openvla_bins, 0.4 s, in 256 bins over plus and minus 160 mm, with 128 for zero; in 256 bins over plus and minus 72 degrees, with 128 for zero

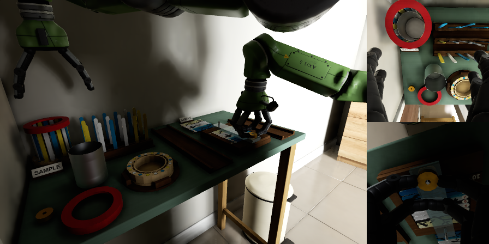R 211 42 606, 1 92 40, -94 15 -30, 20, tips 20 -17 130, 18 18 130, -18 5 129, -18 -5 129. L -319 -88 471, -5 89 46, 84 -21 50, 126, tips 18 74 146, 18 -74 147, -18 -74 147, -18 74 147. Base. Camera 280, -4 -94 -33

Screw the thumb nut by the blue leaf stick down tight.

130 128 128 129 139 132 9 128 128 128 128 128 128 128 127 128 128 128 128 128 128 128 128 128 128 255 128 128 128 128 128 128 128 128 128 128 128 128 128 128 128
